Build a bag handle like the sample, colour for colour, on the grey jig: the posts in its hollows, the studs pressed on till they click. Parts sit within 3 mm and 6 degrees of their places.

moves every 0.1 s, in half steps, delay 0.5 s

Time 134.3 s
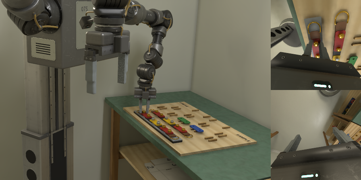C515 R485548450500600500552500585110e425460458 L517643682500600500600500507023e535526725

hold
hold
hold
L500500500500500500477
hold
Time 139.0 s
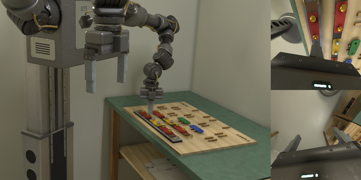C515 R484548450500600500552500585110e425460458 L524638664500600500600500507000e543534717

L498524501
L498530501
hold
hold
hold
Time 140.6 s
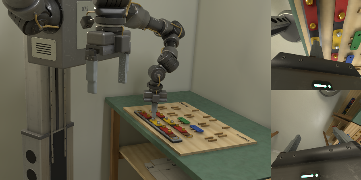C515 R485548451500600500552500585110e425460458 L528639657500600500600500507000e549540710

L500516500
L497518503
L497524503
L499528502
hold
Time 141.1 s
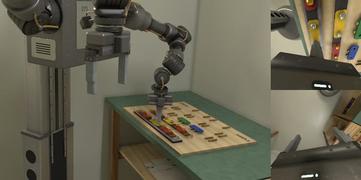C515 R485548450500600500552500585110e425460458 L533640645500600500600500507000e556546698

hold
hold
L499512502
L499498504
L499490502
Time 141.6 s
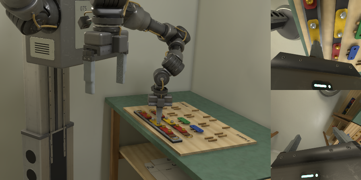C515 R484548450500600500552500585110e425460458 L533640645501600500600499507000e556547698

L501486498
L509488475
L517494453
L526500437
L527506439
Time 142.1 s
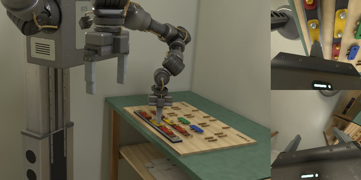C515 R485548450500600500552500585110e425461458 L533640645500600500600500507000e556547697

L519512460
L508514486e507504483
L500516500
L498518501
L498524501
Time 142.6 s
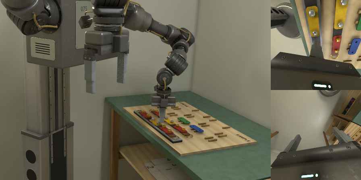C515 R484548450500600500552500585110e425460458 L537638636500600500600500507000e560548690

L499528502
L499528502
hold
hold
L499512502
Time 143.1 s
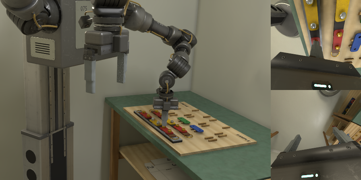C515 R484548450500600500552500585110e425460458 L539640633501600500600499507000e562549685

L499498502
L499490502
L501486498
L506488477e515490475
L517494453e526488449
L525500439e528492435
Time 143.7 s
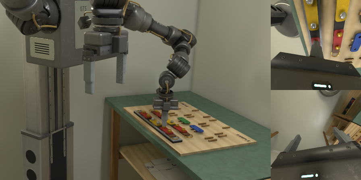C515 R484548450500600500552500585110e425460458 L539640632501600500600499507000e562550685

L528506437e523500440
L519512460
L509514484
L500514500
L497518503
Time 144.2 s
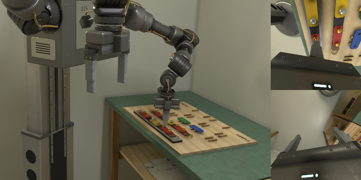C515 R484548451500600500552500585110e425460458 L540638629500600500600500507000e565548680

L497524503
L499530502
hold
hold
L497528503
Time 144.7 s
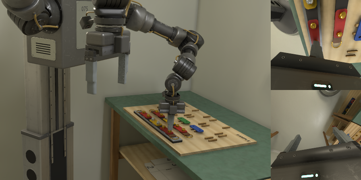C515 R485548450500600500552500585110e425460458 L544640620500600500600500507000e567549672

hold
hold
L497508503
L497490503499500502540
L499470502499500502540e511472497
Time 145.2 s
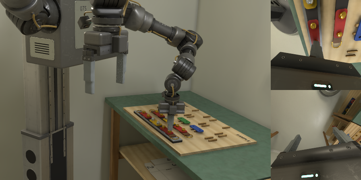C515 R484548450500600500552500585110e425460458 L544640620501600500600499507000e567549672

L501452502500500500540e521450491
L505430504500500500540e528422487
L509416505500500500540e530404490
L520414510500500500540e521402500
L526426511502500501528e516410509
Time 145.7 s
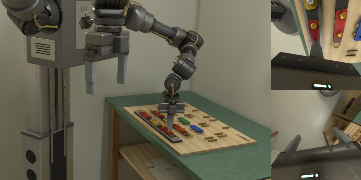C515 R485548450500600500552500585110e425461458 L544639620500600500600500507002e567549672

L523444513e506438514
L516462509e503462513
L507480506e501482511
L502492501e501490502
hold
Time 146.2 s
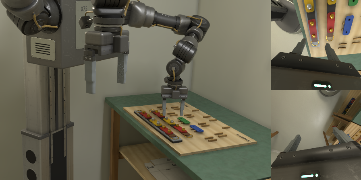C515 R484548450500600500552500585110e425460458 L547621621501600500600499507074e573531670

hold
hold
hold
hold
hold
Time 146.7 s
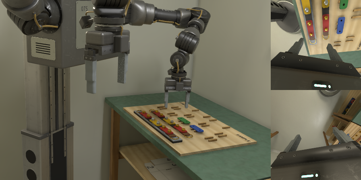C515 R485548450500600500552500585110e425460458 L550614623500600500600500507080e574521673

L500500500
hold
hold
hold
hold
hold
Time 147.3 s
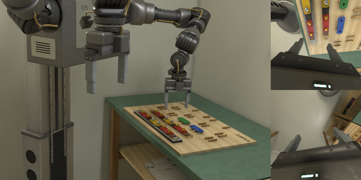C515 R485548450500600500552500585110e425460458 L550615623500600500600500507080e574521672

hold
hold
hold
hold
hold
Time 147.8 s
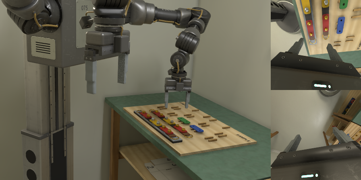C515 R485548450500600500552500585110e425460458 L550615623500600500600500507080e574521672

hold
hold
hold
hold
hold
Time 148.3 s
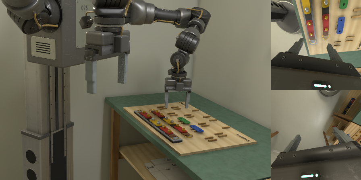C515 R485548450500600500552500585110e425460458 L550615623500600500600500507080e574521672

done
